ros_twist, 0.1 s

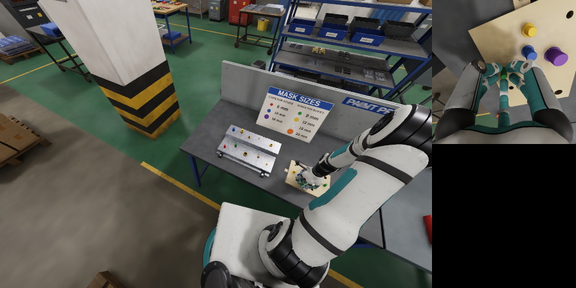R 444 -225 40, 0 0 -100, 4 -100 0, 22, tips 0 -19 146, 19 -6 146, 11 15 146, -11 16 146, -19 -6 146. Base. Camera 14 203 866, 57 14 -81, 24 -97 0

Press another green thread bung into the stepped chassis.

twist: {linear: {x: -0.008, y: -0.002, z: -0.016}, angular: {x: 0.00, y: 0.00, z: 0.00}}
gripper: {position: 0.015}
thumb: {thumb_x: 0.000, thumb_y: 0.000, thumb_z: 0.000}
index: {index_x: 0.000, index_y: 0.000, index_z: 0.000}
middle: {middle_x: 0.000, middle_y: 0.000, middle_z: 0.000}
ring: {ring_x: 0.000, ring_y: 0.000, ring_z: 0.000}
little: {little_x: 0.007, little_y: 0.008, little_z: 0.009}
cmd_vel: {linear: {x: 0.000, y: 0.000}, angular: {z: 0.00}}
